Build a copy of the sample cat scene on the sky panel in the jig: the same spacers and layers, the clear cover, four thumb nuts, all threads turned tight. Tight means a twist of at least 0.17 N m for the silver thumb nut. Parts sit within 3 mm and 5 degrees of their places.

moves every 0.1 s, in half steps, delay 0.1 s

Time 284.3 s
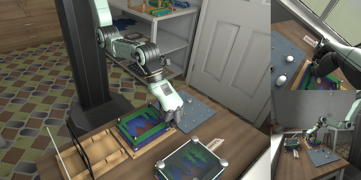C538 R532628368500600500559500419020t519536648i531574650m508575650r487550573e467583463

hold
R500492500r500500502
R500480500
R502468507500506500500
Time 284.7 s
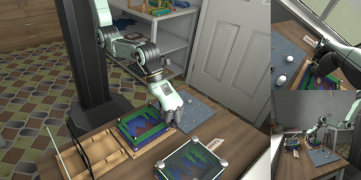C538 R532627368500600500559500419020t520536648i530575650m508576650r487549579e467583463

R506460519500516500500r500500501
R515466537500530500500
R526482557500542500500
R529502571502550501500
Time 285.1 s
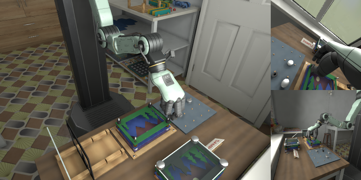C538 R534619372500600500548500412020t520537648i530575650m508576650r487549580e468584465

R531516578502552501500
R533528580499552502500
R533534578499552502500
R528536568502548501500
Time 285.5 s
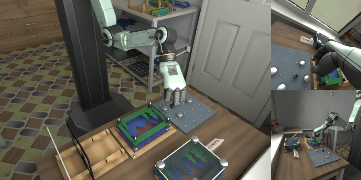C538 R541622389500600500511500401020t520537648i530575650m508576650r487549580e472586476

R522534554502540501500
R515528537499528502500
R510518522499518502500
R505510510502510501500
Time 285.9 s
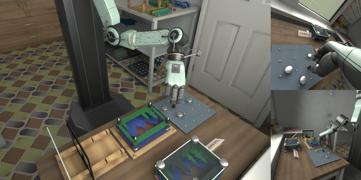C538 R546629401500600499480499402020t520537648i530575650m508576650r487549580e477586480

hold
hold
hold
hold
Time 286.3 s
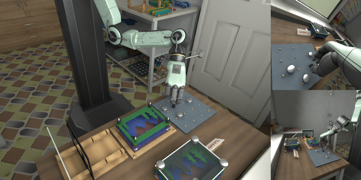C538 R546630402500600500476500403020t520537648i530575650m508576650r487549580e479585480

hold
R498508499
R497516497
R497526497
R497532497
